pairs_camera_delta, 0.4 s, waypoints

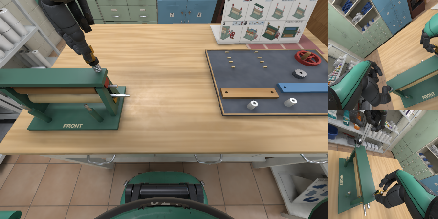R -173 -128 264, 1 50 87, -73 -59 35, 20, tips 20 29 125, 24 65 125, 5 64 125, -10 40 66, -22 39 59. L -381 -126 193, -1 50 87, 8 87 -49, 18, tips 17 -24 107, 17 -70 107, 6 -43 74, -10 -40 66, -21 -39 60. Base. Head 0 46. Camera 380, 0 -50 -86

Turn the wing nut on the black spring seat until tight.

R: position x=-2 y=-17 z=-32 rotation rx=-0.1 ry=-0.8 rz=-0.9 grip=-4 thumb thumb_x=-3 thumb_y=+1 thumb_z=-1 index index_x=+0 index_y=+0 index_z=+0 middle middle_x=+0 middle_y=+1 middle_z=+0 ring ring_x=+0 ring_y=+0 ring_z=+0 little little_x=+0 little_y=+0 little_z=+0 | L: position x=-1 y=+1 z=+0 rotation rx=-0.1 ry=+0.1 rz=-0.6 grip=+1 thumb thumb_x=-1 thumb_y=+1 thumb_z=+0 index index_x=+0 index_y=+0 index_z=+0 middle middle_x=+0 middle_y=+0 middle_z=+0 ring ring_x=+0 ring_y=+0 ring_z=-1 little little_x=+0 little_y=+0 little_z=+0 | base forward=+0 left=+0 turn_left=+0.0
